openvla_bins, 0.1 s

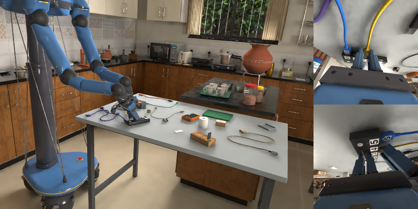R -124 78 1453, 41 71 57, -59 -26 76, 12. L -154 75 1512, 21 98 -7, 80 -13 58, 19. Base. Camera 556, 6 -95 -30

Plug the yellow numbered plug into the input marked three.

128 128 128 128 128 128 34 127 128 129 128 128 128 0 128 128 128
